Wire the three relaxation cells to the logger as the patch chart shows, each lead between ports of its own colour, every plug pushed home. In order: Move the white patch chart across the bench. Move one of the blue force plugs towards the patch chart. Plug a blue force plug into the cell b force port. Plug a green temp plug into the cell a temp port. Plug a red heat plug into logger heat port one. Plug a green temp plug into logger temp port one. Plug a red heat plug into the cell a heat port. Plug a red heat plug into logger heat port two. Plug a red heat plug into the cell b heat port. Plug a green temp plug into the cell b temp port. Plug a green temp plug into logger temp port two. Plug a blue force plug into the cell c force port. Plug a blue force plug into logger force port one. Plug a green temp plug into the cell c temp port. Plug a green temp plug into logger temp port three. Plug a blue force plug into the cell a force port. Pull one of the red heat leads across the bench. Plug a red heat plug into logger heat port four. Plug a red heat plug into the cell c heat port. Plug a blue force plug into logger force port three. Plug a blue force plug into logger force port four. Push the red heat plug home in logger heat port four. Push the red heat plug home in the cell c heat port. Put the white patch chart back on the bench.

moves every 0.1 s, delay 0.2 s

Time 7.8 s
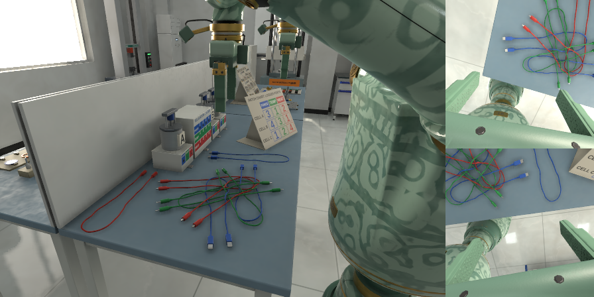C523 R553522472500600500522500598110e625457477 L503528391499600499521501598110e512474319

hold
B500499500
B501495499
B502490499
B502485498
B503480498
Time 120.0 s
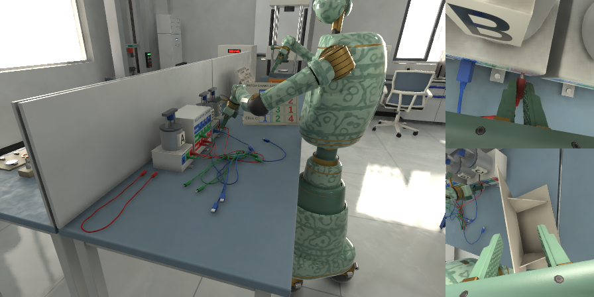C523 R584541680450575457501550587050e667538677 L502608584460591512531501595011e540556507

L497500501
L496500502
L494500503
L492500503
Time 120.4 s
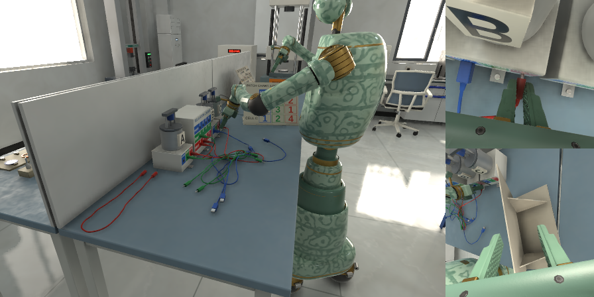C523 R584541680450575458501550587050e667538677 L501608584460591512531501595011e540556507

L491500503
L491500503
L493500503
hold
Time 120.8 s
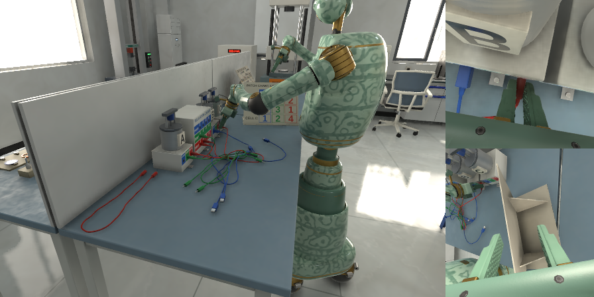C523 R584541680450575458501550587050e667538677 L500608584460591511531501595011e540555508

hold
hold
L498500501
L501500500
L502500500
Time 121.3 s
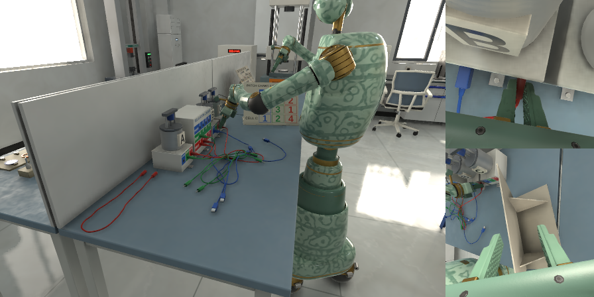C523 R584541680450575458501550587050e667538677 L500608584461591511531501595011e540555509

hold
hold
L502500500500500500519
hold
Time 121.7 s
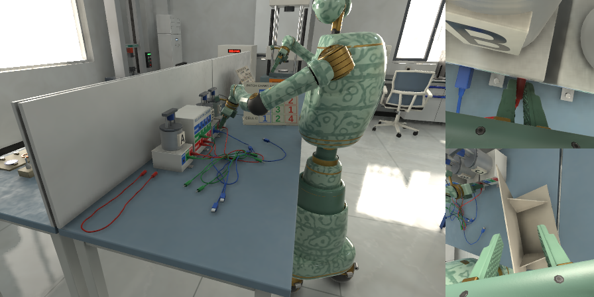C523 R584541680450575457501550587050e667538677 L500608584459591512531501595011e540555508

hold
hold
L501498499
L502494499
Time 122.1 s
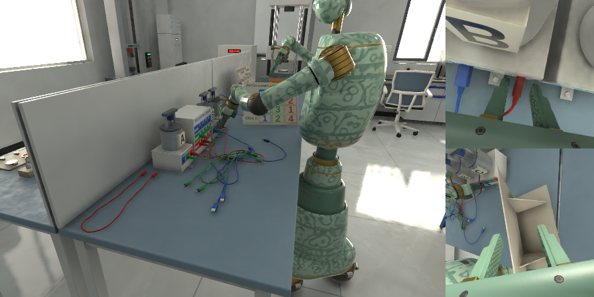C523 R584541680450575457501550587050e667538677 L500608585459591512531501595030e540555508

L505488497
L508483495
L508479488500498500500
L505476479500495500500
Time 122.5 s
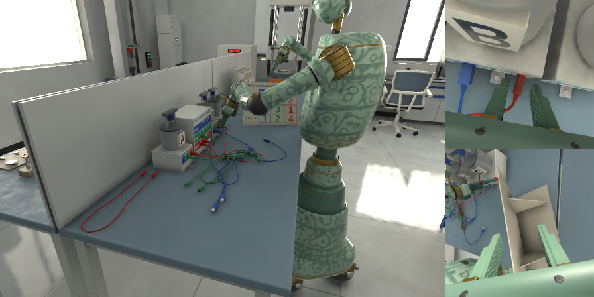C523 R584541680450575457501550587050e667538677 L501605584459591512530501595030e539555506

L499477469500491500500e492492476
L492479459500488500500
L488481452499486499500
L486482448499485499500
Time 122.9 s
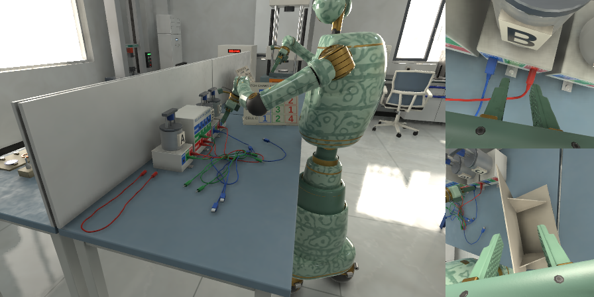C523 R584541680450575457501550587050e667538677 L503596576458590510524500597030e537553499

L486485447499484500500
L489489446500484500500
L491494445500484499500
L492498444499484499500
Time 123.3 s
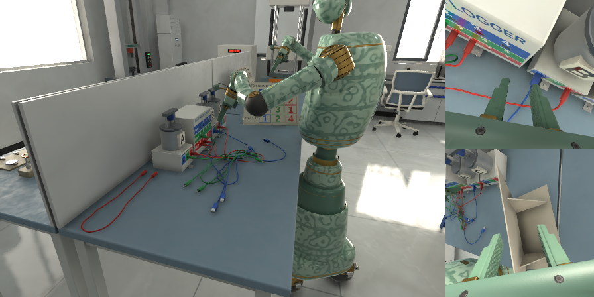C523 R584541680450575457501550587050e667538677 L498588554457590500502501600030e535549484

L493500443499485500500
L494501442500485500500
L495502442500484499500
L495502443500484499500
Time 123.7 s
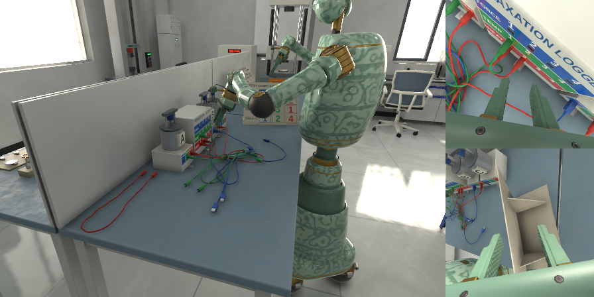C523 R584541680450575457501550587050e667538677 L494587530458590491479501598030e538546466

L495501444500484500500
L496501445499485500500
L494502445499485500500
L492503446500485500500
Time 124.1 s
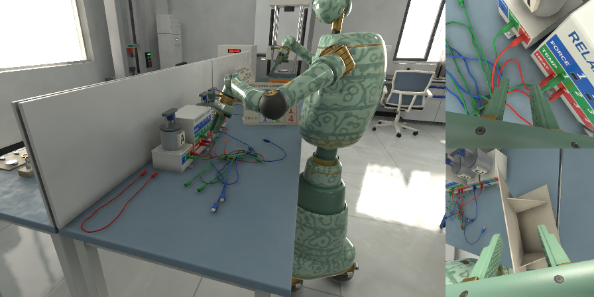C523 R584541680450575457501550587050e667538677 L492587506462591482457500590030e544542450

L488506448500484500500
L482510451500485500500
L477514454500485500500
L473517457500485500500
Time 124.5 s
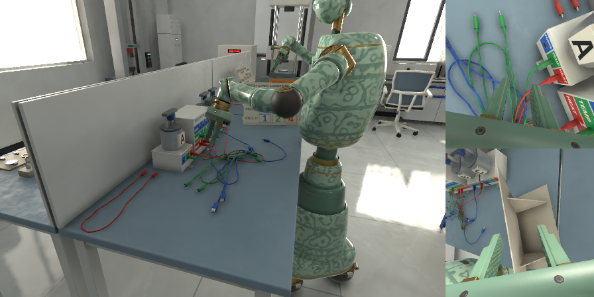C523 R584541680450575457501550587050e667538677 L489589482467591473437500578030e551537439

L472519460500485500500
L473520463500486501500
L477520470500489501500
L483519478500492501500
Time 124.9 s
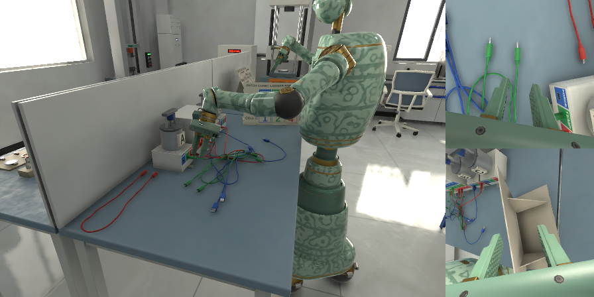C523 R584541680450575457501550587050e667538677 L478596463475591467421501562030e551538440

L490515487500495501500
L495511495
L498507499
hold
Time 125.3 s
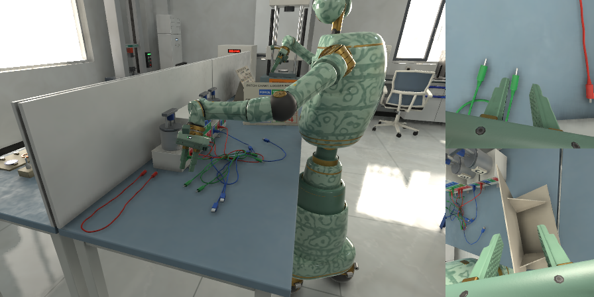C523 R584541680450575458501550587050e667538677 L470605452479591464414500550030e548542445

hold
hold
hold
L501503500499499500495
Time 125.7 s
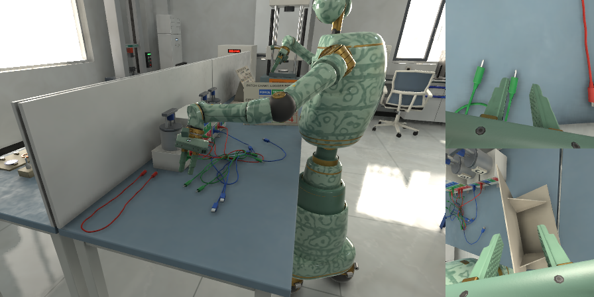C523 R584541680450575457501550587050e667538677 L470606452479591464414500551030e548543446

L502507499498499501500
L503512497496499502500
L504515496495499503500
L503517498
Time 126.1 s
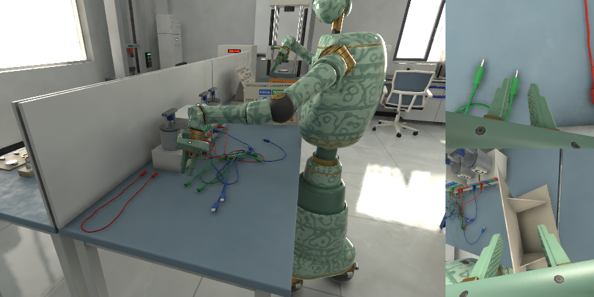C523 R584541680450575457501550587050e667538677 L470609451478590461413500550025e548543446

L502516499498500501500
L501512500
L501509500
L500506500
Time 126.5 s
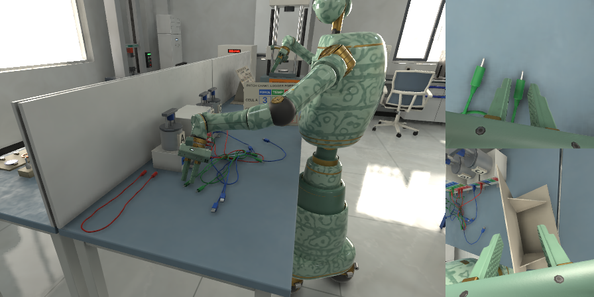C523 R584541680450575457501550587050e667538677 L471616450476587457413501549025e549546448

L500503500
L500502500
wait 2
L500502500500500500475
L499501501
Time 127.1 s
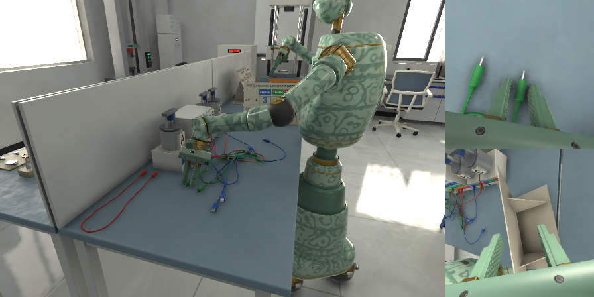C523 R584541680450575457501550587050e667538677 L471617450476587457413501549026e549548449

L498501501501500501500
hold
hold
hold
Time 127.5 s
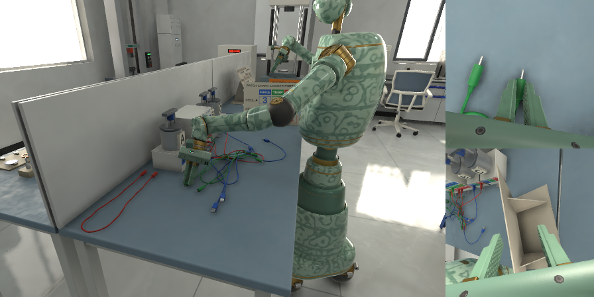C523 R584541680450575457501550587050e667538677 L471617451476587457413500549011e548548449

hold
hold
L500497500
L500492500
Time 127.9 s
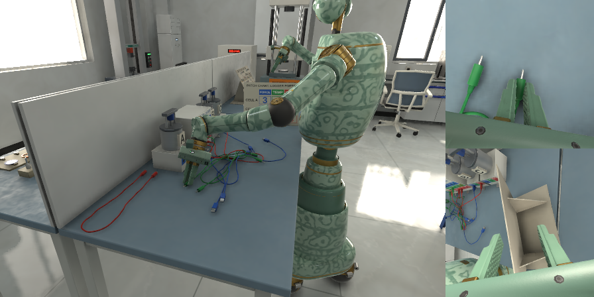C523 R584541680450575457501550587050e667538677 L471617451476587457413500549012e549548449

L501483501500501500500
L502477504500502500500
L505473512500504500500
L508472521500507499500
